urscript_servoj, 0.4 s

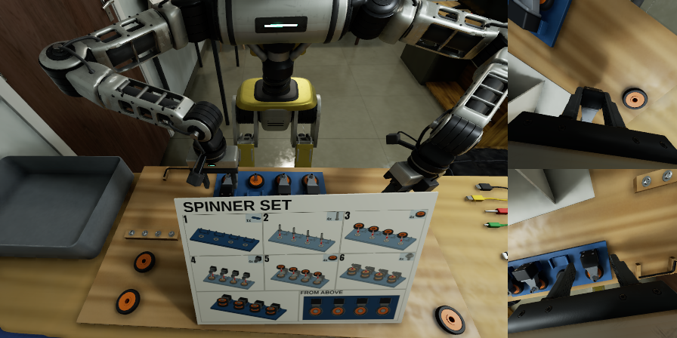R joints 88 45 -103 120 81 -78 76, 360 -149 99, 0 0 -100, 1 -100 0, 64. L joints 59 73 -75 115 -98 68 62, 384 278 75, 9 -22 -97, -34 91 -23, 35. Torso joints 409. Base. Camera 701 -24 593, -62 -6 -78, -5 100 -4
servoj([1.5356, 0.7848, -1.8027, 2.0944, 1.4207, -1.3570, 1.3202]) # right
rq_move(107) # right
servoj([1.0266, 1.2667, -1.3107, 2.0097, -1.7185, 1.1931, 1.0771]) # left
rq_move(174) # left
set_torso([0.409])
set_base([0.000, 0.000, 0.0000])

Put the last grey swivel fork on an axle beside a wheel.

servoj([1.5691, 0.8471, -1.8148, 1.9710, 1.4764, -1.3420, 1.1265]) # right
servoj([1.1263, 1.1059, -1.3918, 2.1557, -1.8781, 1.2829, 0.6307]) # left
rq_move(255) # left
set_base([0.000, 0.000, 0.0001])
